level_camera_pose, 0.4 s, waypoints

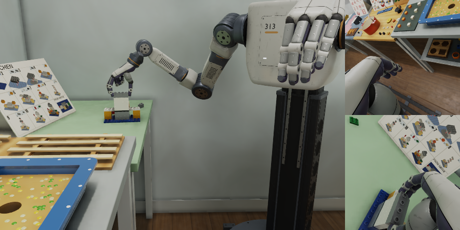R -228 265 1333, -1 100 0, -100 -1 -9, 58, tips 15 11 124, 23 83 125, 6 84 125, -10 43 56, -22 42 51. L 207 65 505, 0 100 0, 64 0 77, 96, tips 15 12 123, 21 -106 124, 4 -106 125, -13 -107 122, -28 -104 102. Base. Camera 1150, 0 26 96, 100 1 0
R443566583499600500400499491058t500500500i500500500m500500500r500500500l500500500 L552516376500600500564500577096t500500500i500500500m500500500r500500500l500500500 B500500500

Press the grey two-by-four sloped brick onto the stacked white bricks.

R443567584500600500400500491045t500499500i500501500m500501500 L551516376500600500564500577096
